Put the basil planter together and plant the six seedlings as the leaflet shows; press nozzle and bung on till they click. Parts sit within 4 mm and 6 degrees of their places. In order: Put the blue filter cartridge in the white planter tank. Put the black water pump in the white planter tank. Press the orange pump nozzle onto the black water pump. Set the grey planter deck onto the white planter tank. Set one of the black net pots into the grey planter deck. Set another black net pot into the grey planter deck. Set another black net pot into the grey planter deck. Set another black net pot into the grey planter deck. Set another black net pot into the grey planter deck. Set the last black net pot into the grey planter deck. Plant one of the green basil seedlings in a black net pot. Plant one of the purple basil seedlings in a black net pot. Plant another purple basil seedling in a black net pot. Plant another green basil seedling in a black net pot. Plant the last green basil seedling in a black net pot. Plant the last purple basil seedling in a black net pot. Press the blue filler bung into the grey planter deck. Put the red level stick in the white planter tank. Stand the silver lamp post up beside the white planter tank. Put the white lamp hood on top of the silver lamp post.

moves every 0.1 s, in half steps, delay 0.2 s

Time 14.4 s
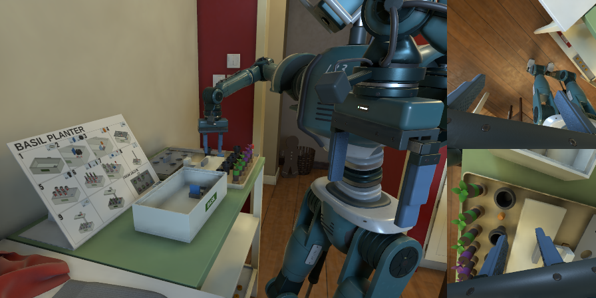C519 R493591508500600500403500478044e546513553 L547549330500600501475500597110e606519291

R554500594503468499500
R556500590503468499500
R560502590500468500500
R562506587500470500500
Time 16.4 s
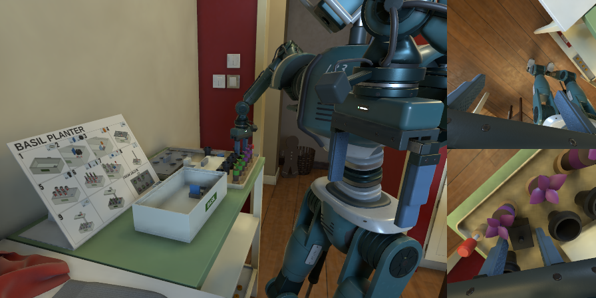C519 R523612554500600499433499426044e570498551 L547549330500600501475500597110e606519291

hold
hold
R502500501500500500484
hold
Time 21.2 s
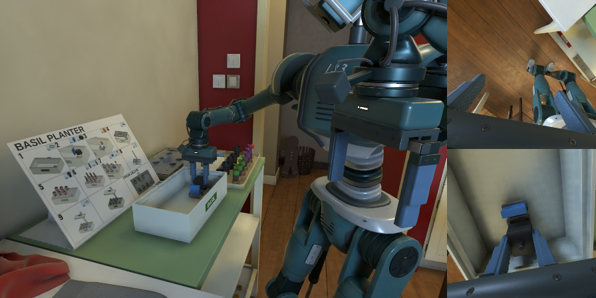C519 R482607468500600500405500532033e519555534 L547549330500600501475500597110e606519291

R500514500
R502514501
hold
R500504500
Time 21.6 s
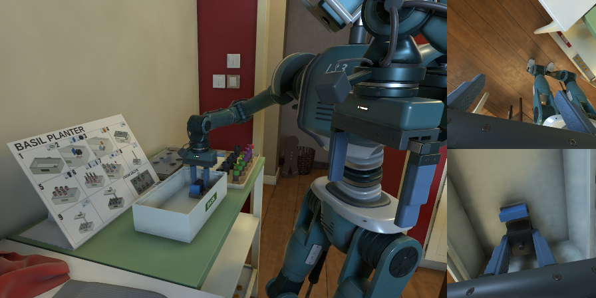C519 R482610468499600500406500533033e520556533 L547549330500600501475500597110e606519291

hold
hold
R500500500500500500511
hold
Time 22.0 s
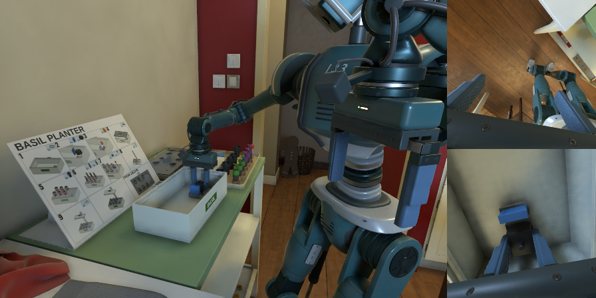C519 R482611468499600500406500533033e520556533 L547549330500600501475500597110e606519291

hold
hold
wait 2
R500478500
R501452503
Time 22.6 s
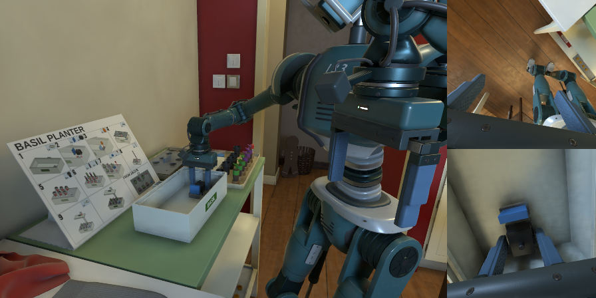C519 R482611468499600500406500533044e520556533 L547549330500600501475500597110e606519291

R505430512
R514422525
R530434548
R542452568502498501487
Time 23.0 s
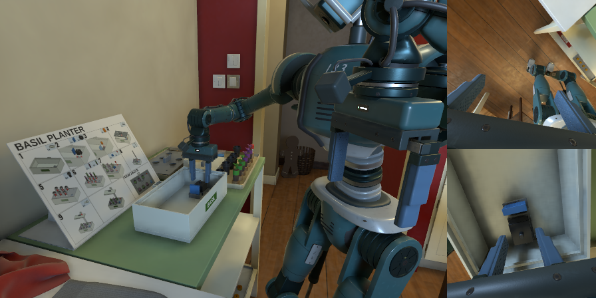C519 R482602469499600500406499533044e520553535 L547549330500600501475500597110e606519291

R551474581
R552490584
R551506586
R549522582
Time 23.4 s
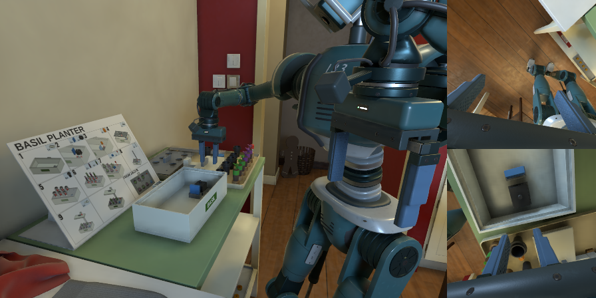C519 R491592482499600500405499532033e530536547 L547549330500600501475500597110e606519291

R543546571
R533562554
R519562534
R508552515
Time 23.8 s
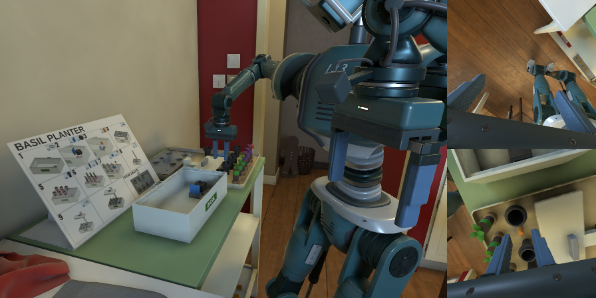C519 R501597499499600500406499533031e543508552 L548549330500600501475499597110e606519291

R503530504
hold
hold
hold
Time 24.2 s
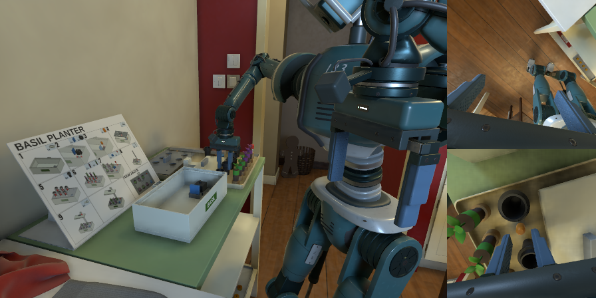C519 R504607504499600500406500533031e543509552 L547549330500600501475500597110e606519291

R500508500501500498500
R501518498
R501528498499500497500
R502534501
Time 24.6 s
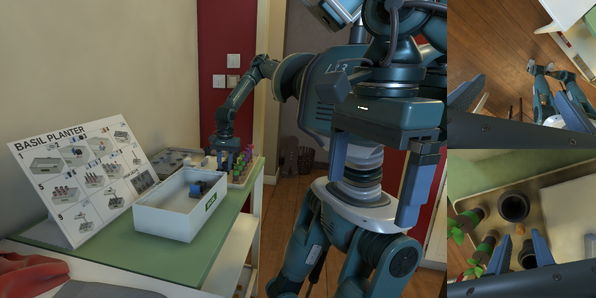C519 R504608504500600500406500533031e542510552 L547549330500600501475500597110e606519291

R502532501
R500524500
R500514500
hold
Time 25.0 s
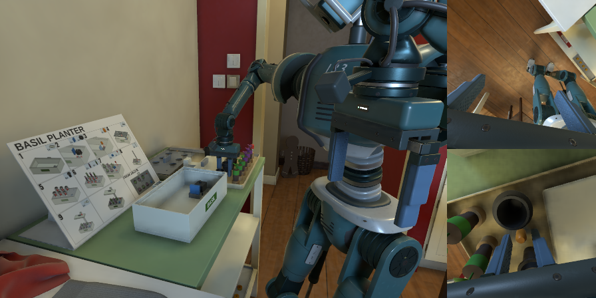C519 R504615504501600500406501533031e541515552 L547549330500600501475500597110e606519291

hold
R500498500500500500469
hold
hold
R500500500
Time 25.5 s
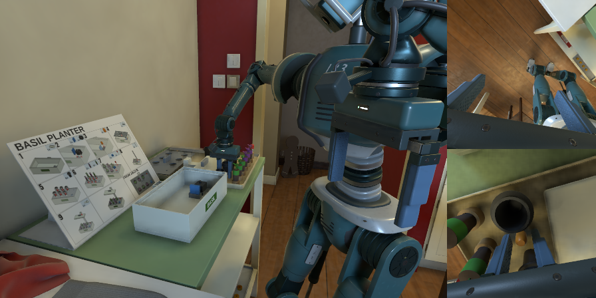C519 R504616504501600500406501533031e540516552 L547549330500600501475500597110e606519291

hold
hold
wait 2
R500478500
R497452496
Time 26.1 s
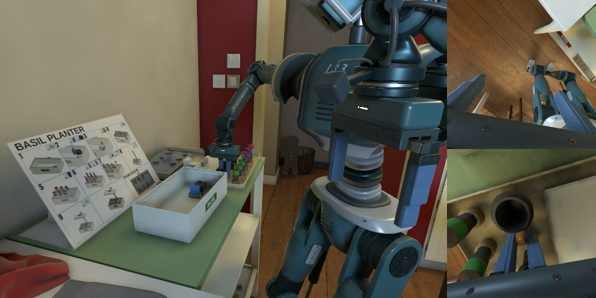C519 R504616504501600500406501533016e540516552 L547549330500600501475500597110e606519291

R492426489
R487414478499500502500e520470501
R478418462
R467430446500500500500
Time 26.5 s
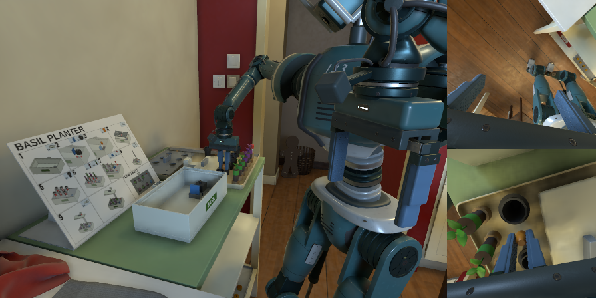C519 R503604502501600500406501533016e542510552 L547549330500600501475500597110e606519291

R456454431
R450474421
R448494416500502500500
R449506414
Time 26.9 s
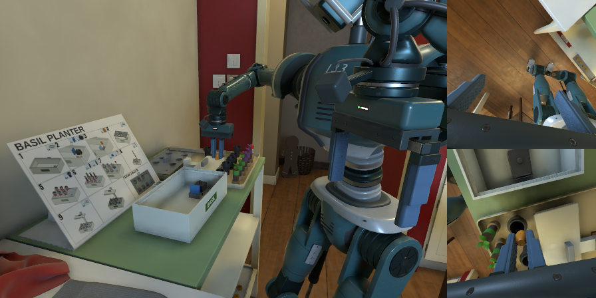C519 R496591490500600500405500532016e539519552 L547549330500600501475500597110e606519291

R452524421
R457538429
R472546453
R488542479
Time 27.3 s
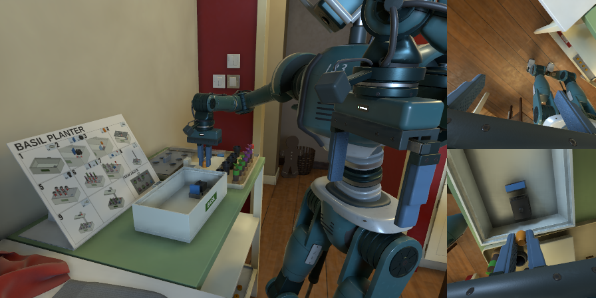C519 R485594473500600500406500533016e523547540 L547549330500600501475500597110e606519291

R497526496
R498510499499500502500
hold
hold
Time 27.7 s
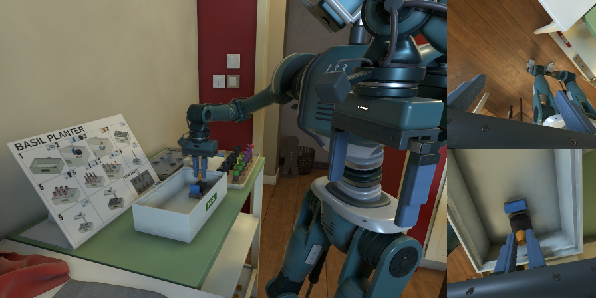C519 R482601468500600500406499533016e519554534 L547549330500600501475500597110e606519291

R502508501
R502516501
R502518501502500501500
R500518500
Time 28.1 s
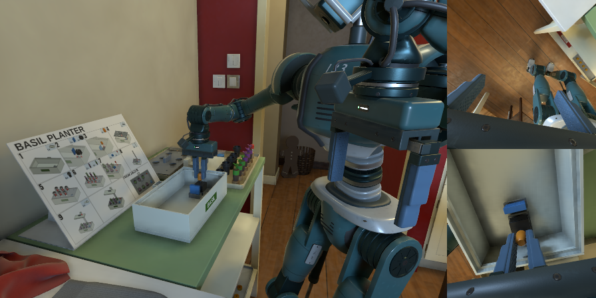C519 R482602468499600500406499533016e519554534 L547549330500600501475500597110e606519291

R500520500
R500522500
hold
hold
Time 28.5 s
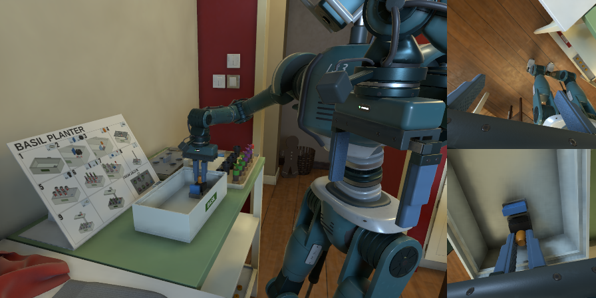C519 R482604468498600501406498533016e520555533 L548549330500600501475499597110e606519291

hold
R500502500
R500494500
R500492500
hold
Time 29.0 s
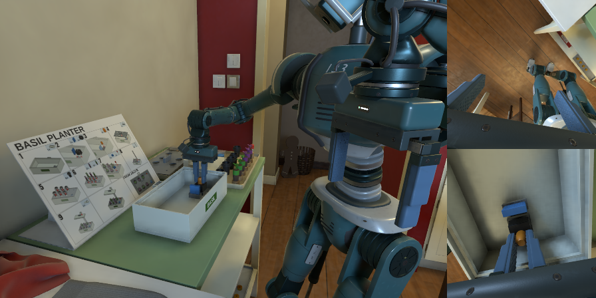C519 R482605468499600501406498533016e520556533 L547549330500600501475500597110e606519291

hold
hold
R500486500
R500476500
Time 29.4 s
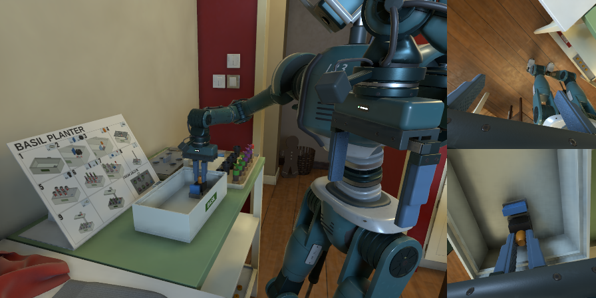C519 R482604468499600501406498533016e519555533 L547549330500600501475500597110e606519291

R500480500
hold
hold
hold
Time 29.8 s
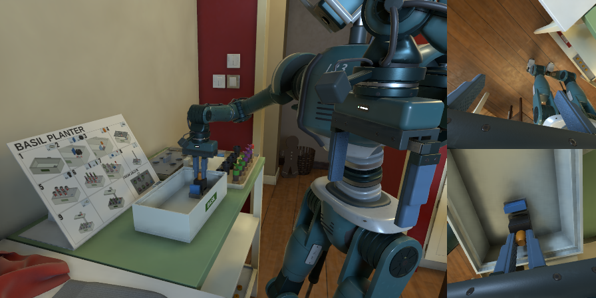C519 R482601468499600501406498533016e519554534 L547549330500600501475500597110e606519291

R500506500
R500514500
R500518500
R500518500
R500518500
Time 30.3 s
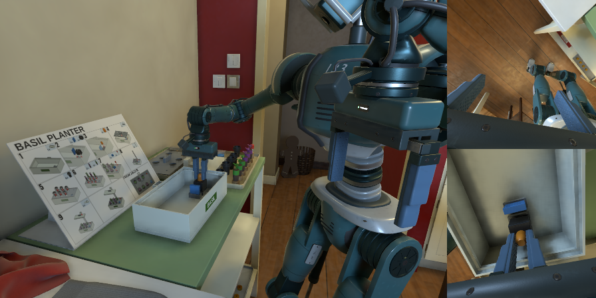C519 R482603468499600501406499533016e519555533 L547549330500600501475500597110e606519291

R500516500
R502510501
hold
R502510501498500499500
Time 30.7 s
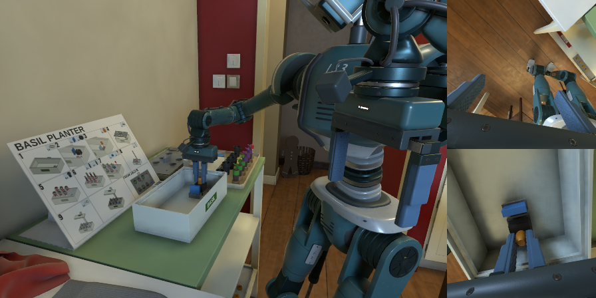C519 R482605468498600501406498533016e520556533 L548549330500600501475499597110e606519291

hold
hold
R502502501
R502494501
